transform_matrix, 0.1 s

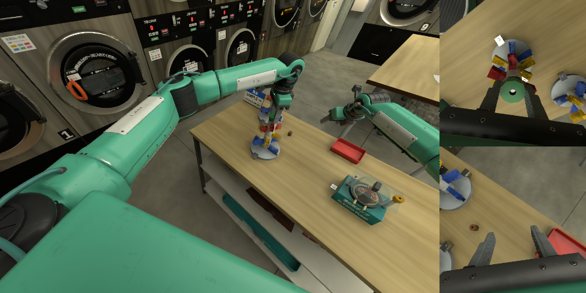R 883 -212 146, 50 21 -84, 38 -93 -1, 62. L 732 36 209, 1 -1 -100, 91 41 0, 41. Base. Camera 130 29 651, 61 26 -75, 39 -92 0
right matrix: 0.777 0.377 0.504 0.883 0.312 -0.926 0.212 -0.212 0.547 -0.008 -0.837 0.146; gripper: 0.062
left matrix: -0.406 0.914 0.005 0.732 0.914 0.406 -0.007 0.036 -0.009 0.002 -1.000 0.209; gripper: 0.041
base: 0.000 0.000 0.000

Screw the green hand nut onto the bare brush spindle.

right matrix: 0.777 0.377 0.504 0.883 0.312 -0.926 0.213 -0.212 0.547 -0.008 -0.837 0.146
left matrix: 0.056 0.998 0.001 0.731 0.998 -0.056 -0.008 0.035 -0.008 0.001 -1.000 0.206; gripper: 0.001
